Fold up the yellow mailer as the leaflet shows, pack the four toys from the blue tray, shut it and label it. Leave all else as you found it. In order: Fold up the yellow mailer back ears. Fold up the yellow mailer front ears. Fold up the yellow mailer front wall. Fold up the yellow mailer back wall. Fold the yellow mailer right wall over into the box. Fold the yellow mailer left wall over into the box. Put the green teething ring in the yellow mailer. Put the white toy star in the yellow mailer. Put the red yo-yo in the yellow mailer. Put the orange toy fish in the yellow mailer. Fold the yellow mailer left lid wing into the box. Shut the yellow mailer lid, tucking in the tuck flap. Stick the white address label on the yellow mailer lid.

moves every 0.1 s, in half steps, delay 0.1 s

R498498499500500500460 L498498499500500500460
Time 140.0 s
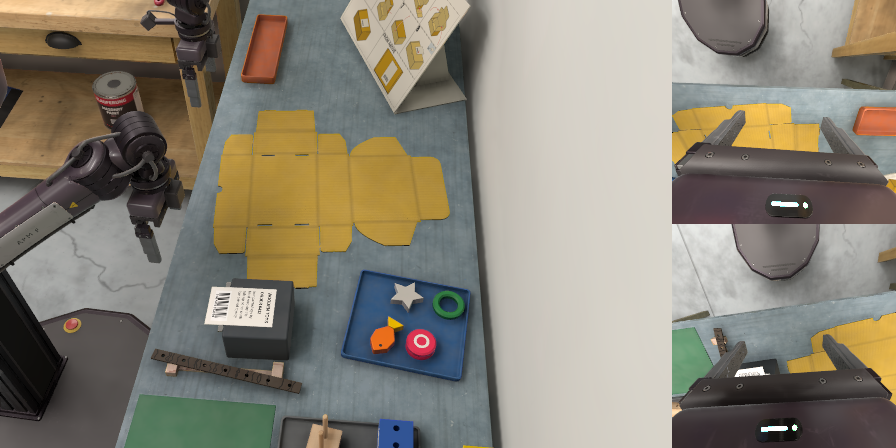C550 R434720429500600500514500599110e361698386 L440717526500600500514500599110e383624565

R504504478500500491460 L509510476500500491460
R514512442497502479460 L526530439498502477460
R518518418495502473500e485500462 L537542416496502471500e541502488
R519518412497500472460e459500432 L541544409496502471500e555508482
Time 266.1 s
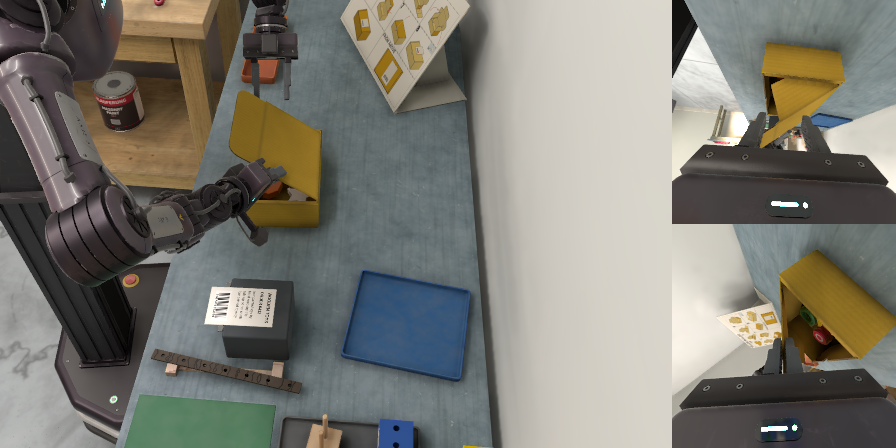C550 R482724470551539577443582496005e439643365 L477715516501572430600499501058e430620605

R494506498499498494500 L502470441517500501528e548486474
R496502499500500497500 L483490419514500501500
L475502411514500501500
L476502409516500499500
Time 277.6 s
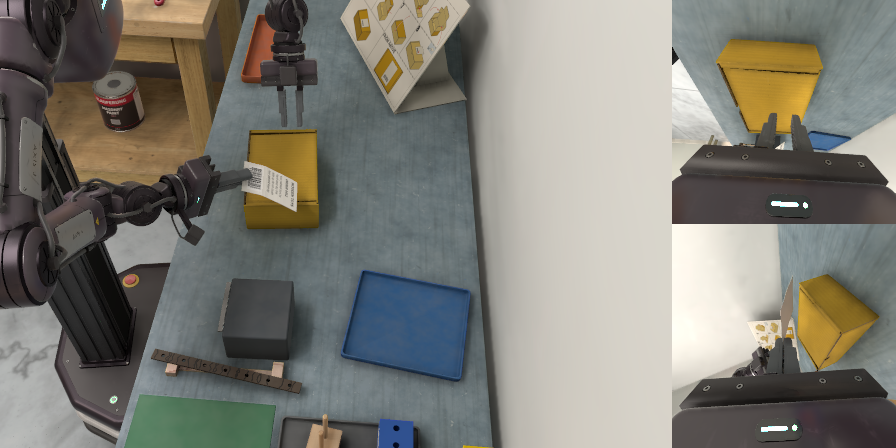C550 R469714461577528557466594500000e412652361 L487723502504587450600496501020e451620590

R514518591500498500500
R512530580500496500500
R508522546
hold
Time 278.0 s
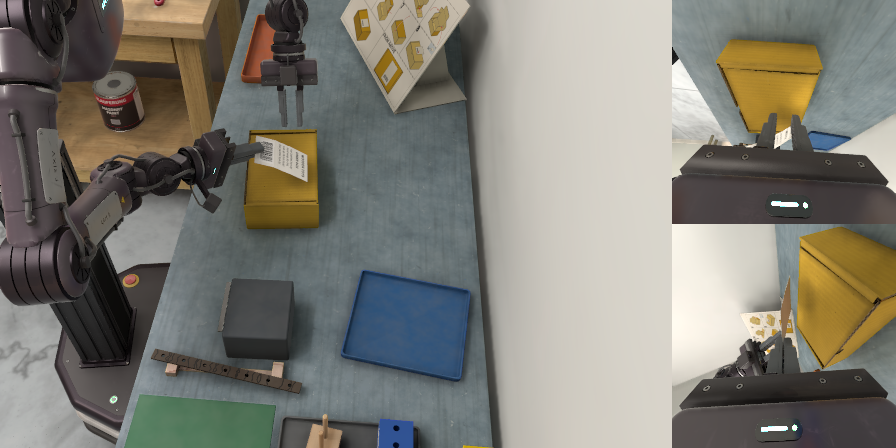C550 R473718481576528559466594499000e415668373 L487723502504587450600496501020e451620590

R497500498
hold
hold
R497500500
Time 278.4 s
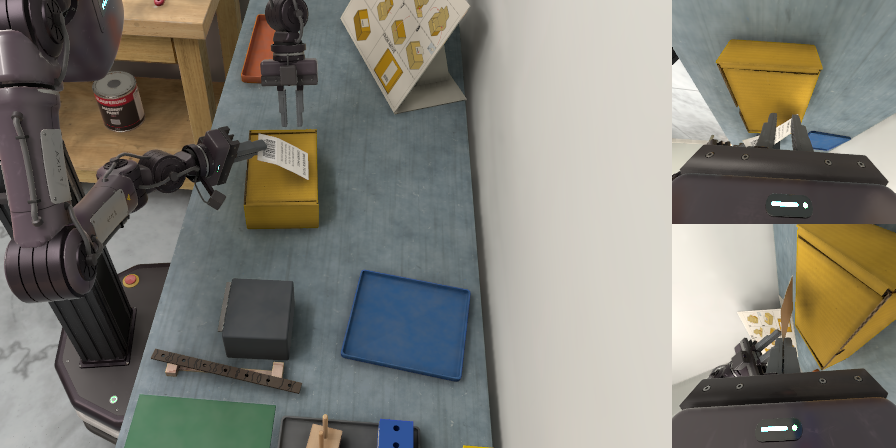C550 R473719483575528559466594499000e415669374 L487723502504587450600496501020e451620590

R499508502
R500522500500502500500
R498530499
R493530500500502500500
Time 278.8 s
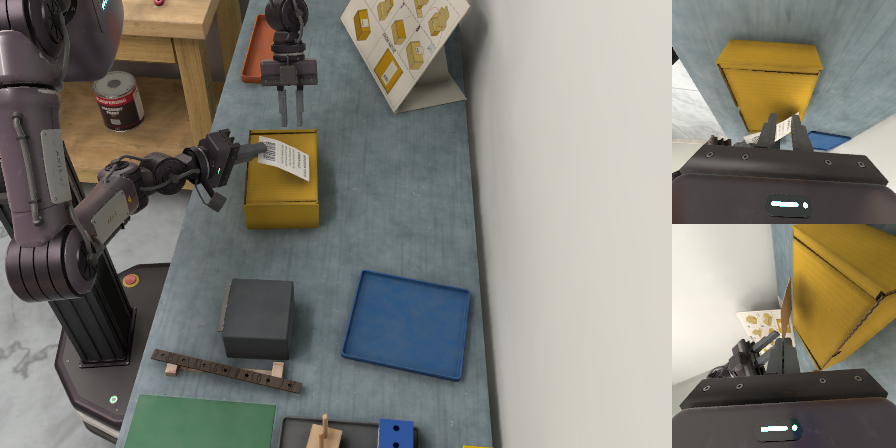C550 R473721483576528559466594499000e415670375 L487723502504587450600496501020e451620590

R488528499 L499500482
R487528500e502510511 L501504453
R488530499e503508512 L502510431
R491528498 L504512425
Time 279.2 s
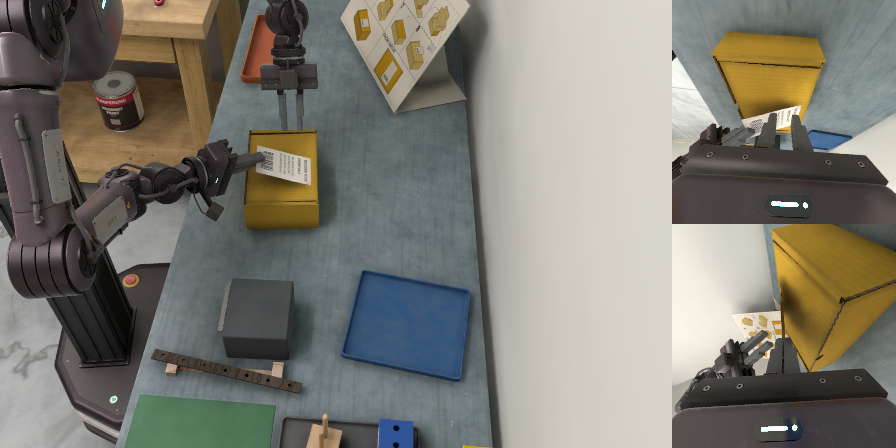C550 R472728483576528558466594499000e414672378 L487723498504586450600496501020e454621587

R491520498 L502522431500498500500
R494510498 L501540446
L499544464500498500500
L499536484
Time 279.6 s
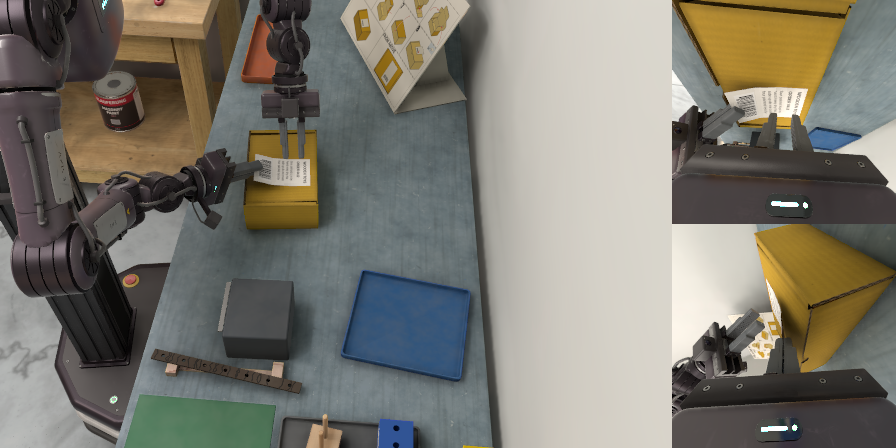C550 R471733483576528558466594500000e413673380 L488729483504587450600497501020e461628576

L498524499
L498516503e503504492
L496510502
hold
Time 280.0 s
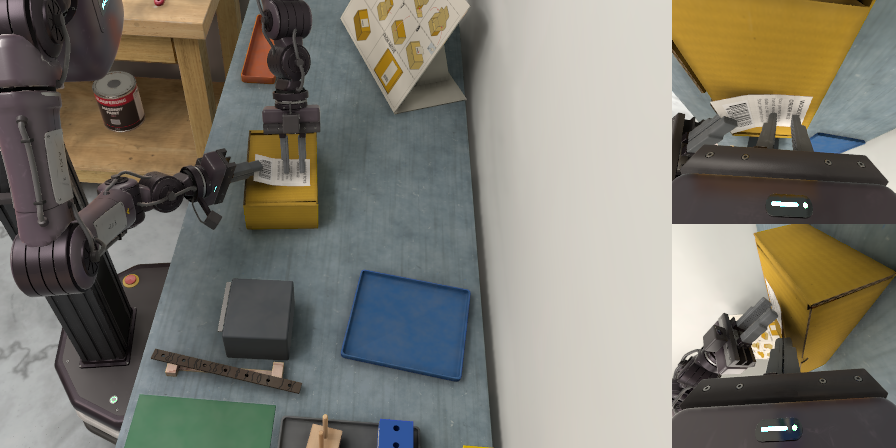C550 R471733483576528558466594499000e413673380 L488735481504586450600497502020e462631573

hold
hold
R499496502500500500513
hold
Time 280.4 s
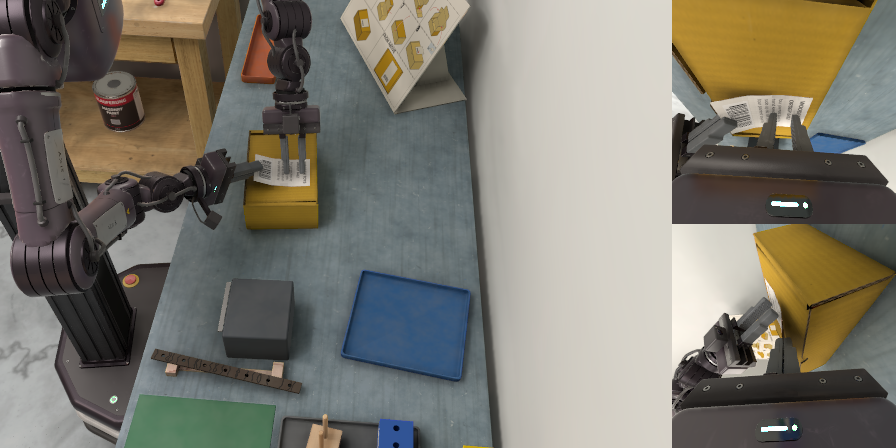C550 R471733483576528558465594499000e413674380 L488735481504586450600497502020e462631572

hold
R497498500
hold
hold
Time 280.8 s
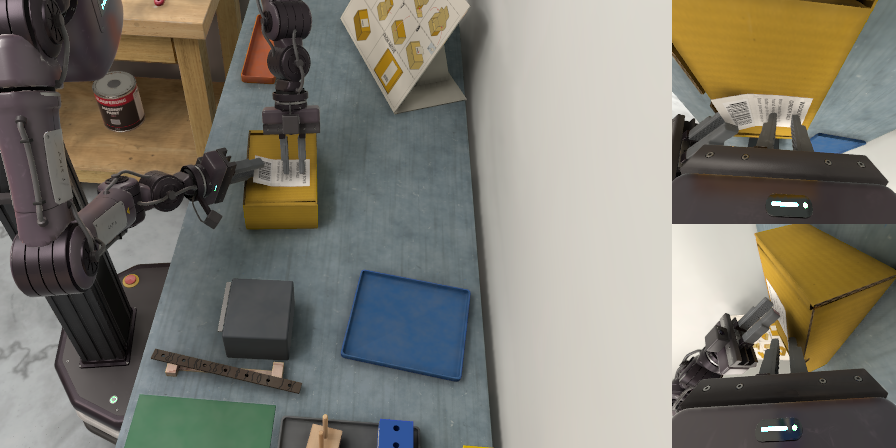C550 R471732483576528558465594500013e413674380 L488735481504586450600497502020e462631572

R497498500
R500494500
R493490500
R478490499
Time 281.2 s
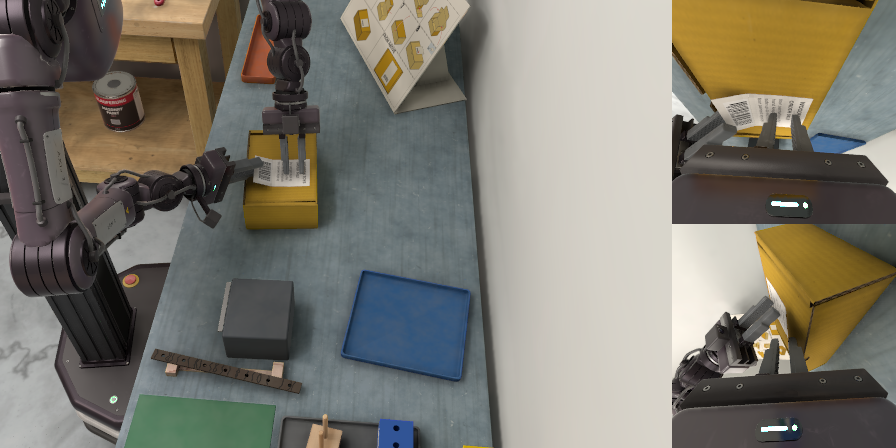C550 R470732483576529558465594499013e413673380 L488735481504586450600497502020e462631572

R458484483
R438470460
R426462441 L496498502
R428460430 L494482501
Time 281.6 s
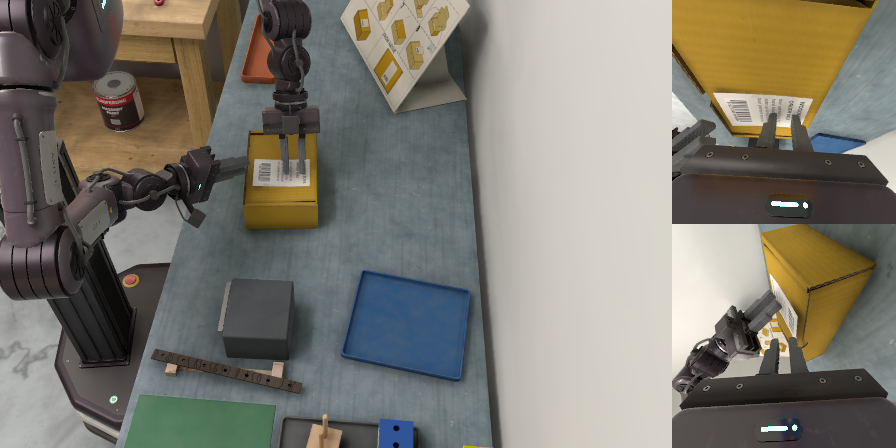C550 R462728479576529558465594499013e410670375 L488735481504586450600497502020e462631572

R447468444 L480470500
R474484475 L454468500
L440484502
L443506502
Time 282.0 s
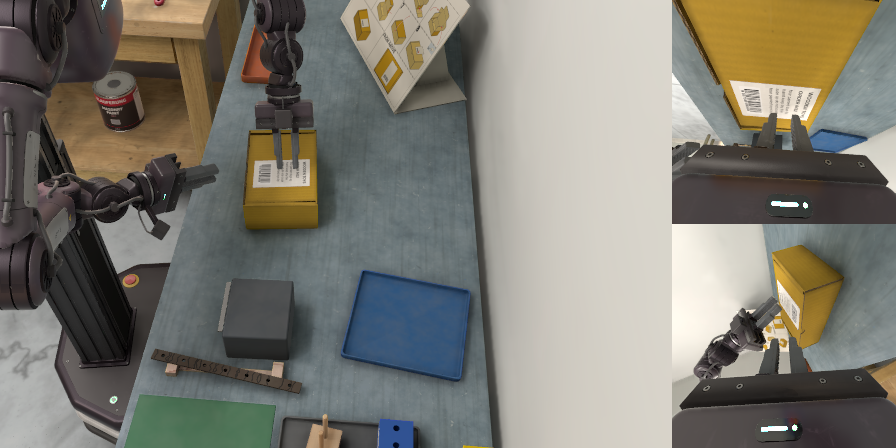C550 R451722468576529558465594499013e406661366 L483730480504587450600496502020e461629575

L459522501e497512500
L480526500
L494522498
L497518500
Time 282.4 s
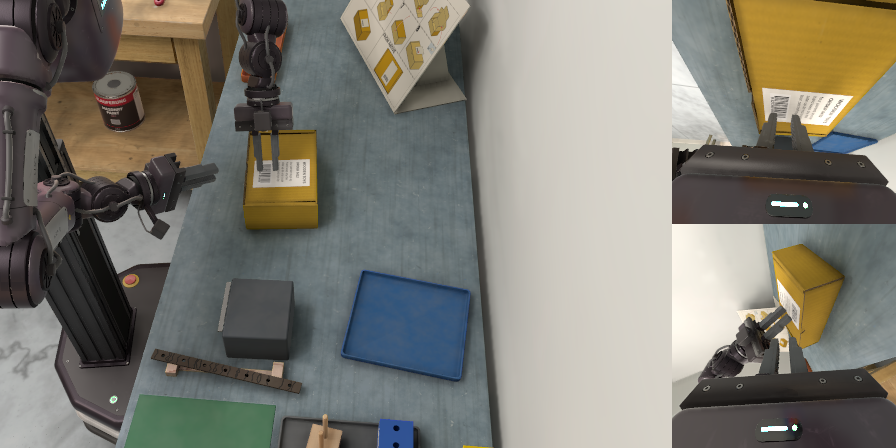C550 R451722468576529558465594499013e406661367 L475734481504587450600496502020e460631577

L497510500
hold
R499498502
hold
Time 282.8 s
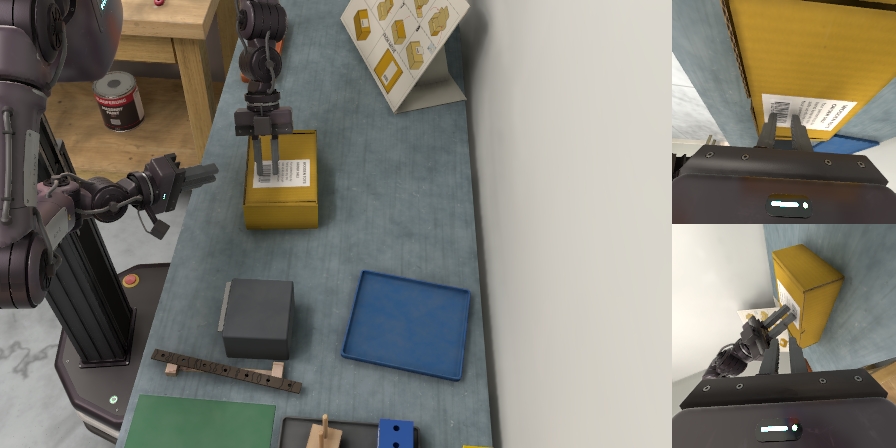C550 R451722468576529558465594499013e406661367 L475736480504586450600496502020e460633576

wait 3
R498500499
hold
hold
R497500500
hold
R497498498501500498540 L498502503502500501540
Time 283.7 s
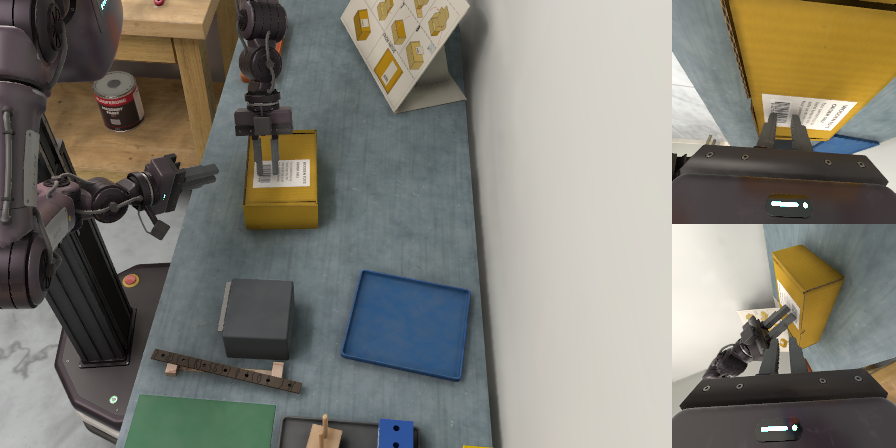C550 R451722468576529558465594499013e406661366 L475736480504586450600496502020e460633576

R496490489501500498540 L498486503502500501540
R493482480498500499540 L495464506500500500540
R491478476498500499540 L490436523498500499540
R491478473500500500540 L481424548500500500540e473446552
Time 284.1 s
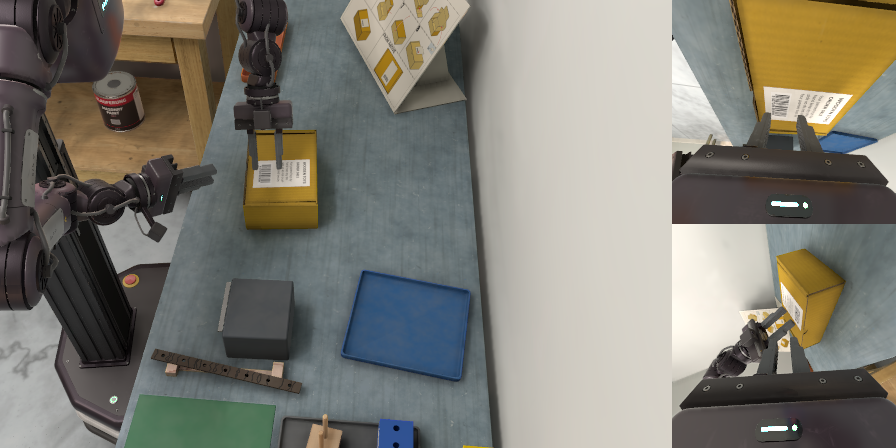C550 R450719464576528558466594499024e405659365 L474730481504587450600497502044e459631578

R491478476500500500540 L478432571500500500529
R491480476500500500534 L477448586
R492480474 L475456592
R492478474 L475456592
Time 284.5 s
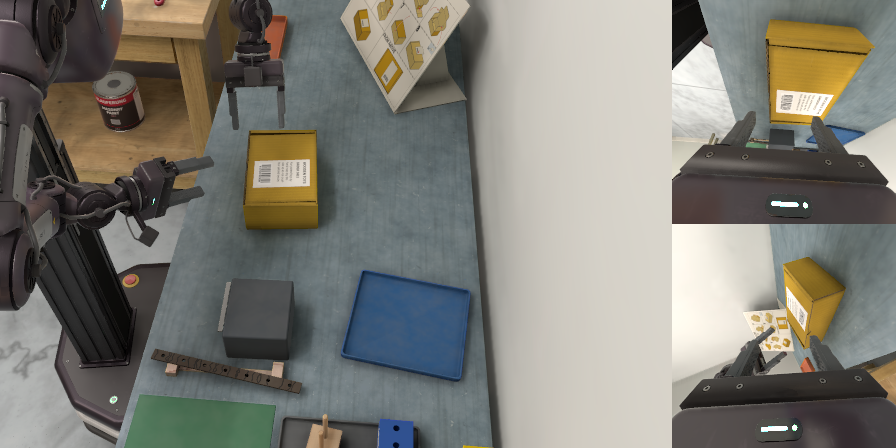C550 R449715458576528558466594499079e406652360 L470717498504587450600497502080e449620592

R492478474 L475458589
R493480477 L477462583
R495488484 L486476552
hold
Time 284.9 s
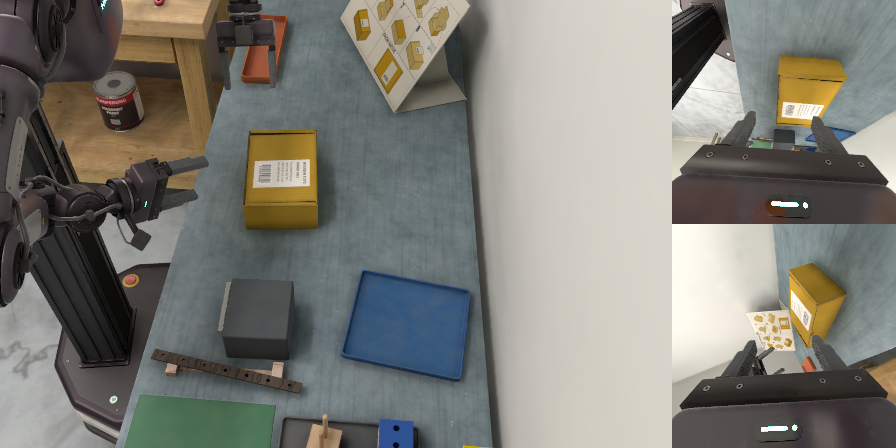C550 R447710453576528558466594499080e406645357 L465708516504586450600496502080e428615607

L500500500
hold
hold
hold
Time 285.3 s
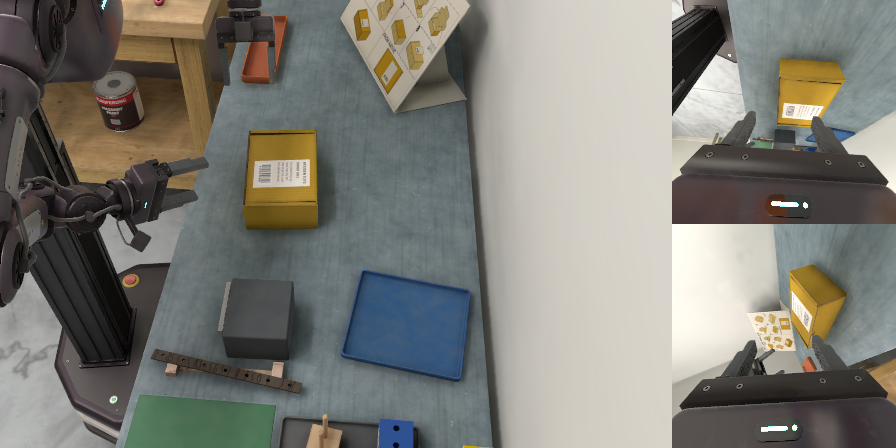C550 R448710453576528558466594499080e406644356 L465708517504587450600497502080e425614608

hold
R496500502
R497500500
hold
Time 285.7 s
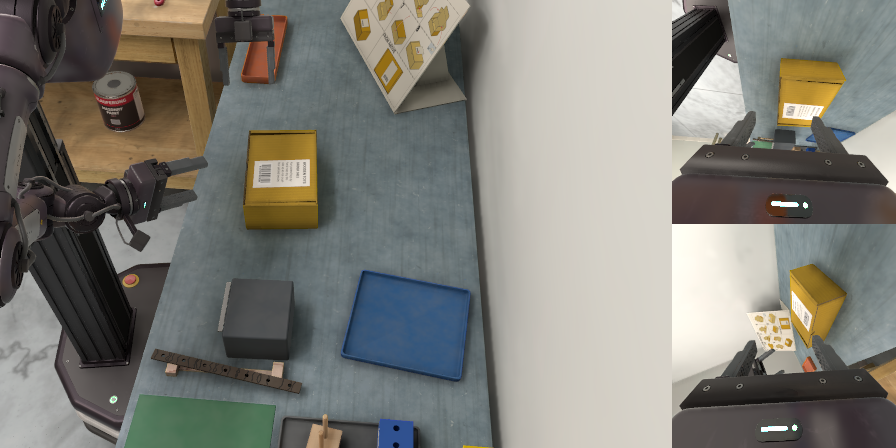C550 R447710453576528558466594499080e406644356 L465708517504587450600497502080e425614608

hold
hold
R497498500
hold
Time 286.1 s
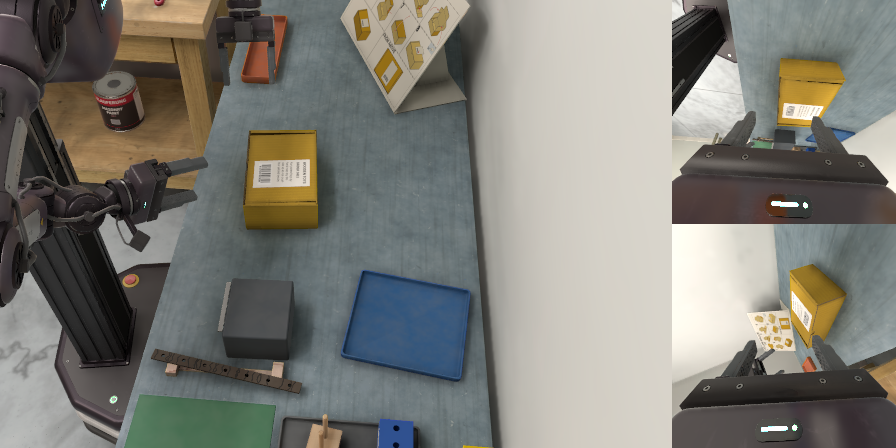C550 R447710453576528558466594499080e406644356 L465708517504587450600497502080e425614608

hold
hold
hold
hold
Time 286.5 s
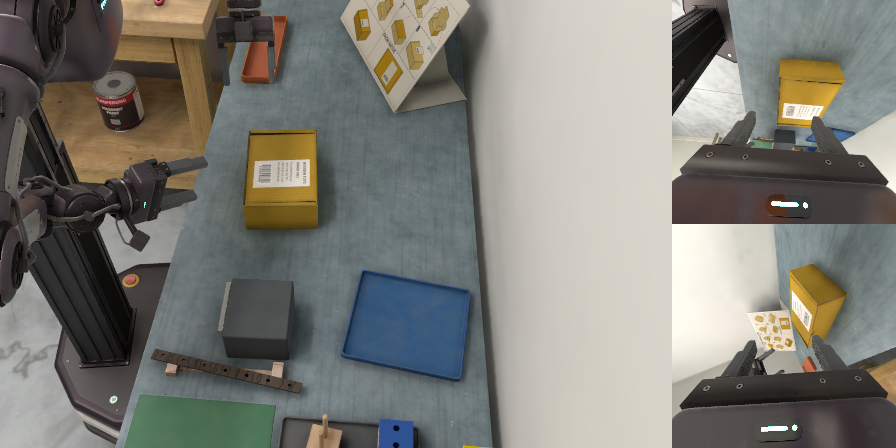C550 R447710453576528558466594499080e406644356 L465708517504587450600497502080e425614608

done
